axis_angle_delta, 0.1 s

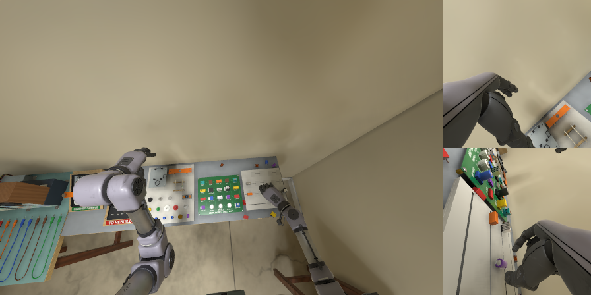R 355 -280 53, 64 -14 -76, 54 78 30, 23, tips 15 20 125, 23 72 126, 5 44 74, -11 40 66, -27 38 59. L 428 265 373, 6 6 -100, -99 15 -5, 96, tips 15 12 123, 26 -105 124, 5 -106 125, -16 -106 122, -40 -102 103. Base. Head -6 64. Camera 221 -6 930, 43 -4 -90, -10 -100 0

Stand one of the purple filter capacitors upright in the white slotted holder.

right position: -0.1 0.1 0.0; rotation: -0.37 -0.45 0.81 9.2; gripper: 2.2; thumb: 0.0 0.0 0.0; index: 0.0 0.0 0.0; middle: 0.0 0.0 0.0; ring: 0.0 0.0 0.0; little: 0.0 0.0 0.0
left position: 0.0 0.0 0.0; thumb: 0.0 0.0 0.0; little: 0.0 0.0 0.0
base: 0.0 0.0 0.0
